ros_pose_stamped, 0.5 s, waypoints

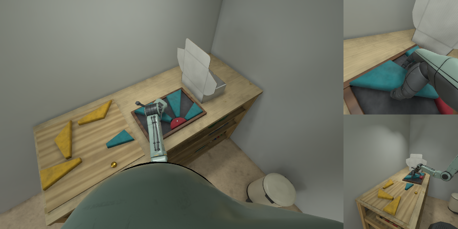R 714 -70 42, 25 23 -94, 68 -73 0, 54, tips 19 5 149, 19 104 150, 8 53 77, -14 51 68. Base. Camera 100 -19 857, 56 -15 -82, -27 -96 0
pose: {position: {x: 0.7142, y: -0.0703, z: 0.0424}, orientation: {x: -0.916, y: -0.360, z: -0.163, w: 0.064}}
gripper: {position: 0.0541}
thumb: {thumb_x: 0.0193, thumb_y: 0.0052, thumb_z: 0.1487}
index: {index_x: 0.0195, index_y: 0.1036, index_z: 0.1498}
middle: {middle_x: 0.0080, middle_y: 0.0533, middle_z: 0.0767}
ring: {ring_x: -0.0137, ring_y: 0.0509, ring_z: 0.0681}
base: {forward: 0.0000, left: 0.0000, turn_left: 0.000}

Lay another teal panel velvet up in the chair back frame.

pose: {position: {x: 0.7145, y: -0.0703, z: 0.0338}, orientation: {x: -0.916, y: -0.360, z: -0.163, w: 0.064}}
gripper: {position: 0.0395}
thumb: {thumb_x: 0.0203, thumb_y: 0.0126, thumb_z: 0.1487}
index: {index_x: 0.0195, index_y: 0.0961, index_z: 0.1498}
middle: {middle_x: 0.0080, middle_y: 0.0538, middle_z: 0.0761}
ring: {ring_x: -0.0137, ring_y: 0.0519, ring_z: 0.0671}
